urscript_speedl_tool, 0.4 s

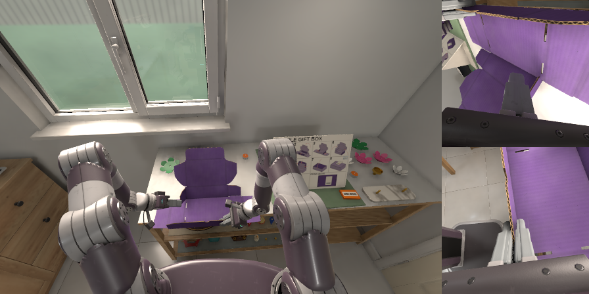R 10 786 317, -65 76 -2, -7 -3 100, 7. L -196 727 380, 69 65 30, -72 66 23, 0. Base. Camera 827, 0 69 72, 100 0 0

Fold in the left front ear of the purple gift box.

speedl(in_tool([0.000, 0.001, 0.001, 0.00, 0.00, 0.00]), a=5) # right
rq_move(254) # right
speedl(in_tool([0.166, 0.033, -0.101, 0.08, 0.23, -0.23]), a=5) # left
rq_move(254) # left
set_base([0.000, 0.000, 0.000])
